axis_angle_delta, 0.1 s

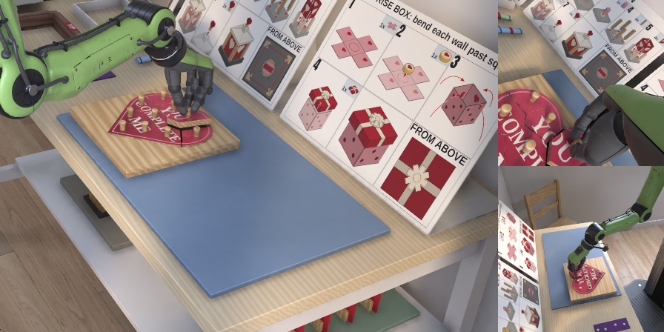R 528 -202 65, 3 -7 -100, 100 -2 4, 4, tips 15 37 125, 24 56 126, 6 56 125, -10 41 60. Base. Camera -519 -1012 795, 71 45 -54, 58 -81 9

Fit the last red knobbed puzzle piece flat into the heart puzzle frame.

position: -0.1 0.1 0.2; rotation: -0.59 -0.09 0.80 1.9; gripper: 0.0; thumb: 0.0 0.4 -0.1; index: -0.1 -0.2 -0.1; middle: 0.0 -0.2 -0.1; ring: 0.0 0.0 0.0
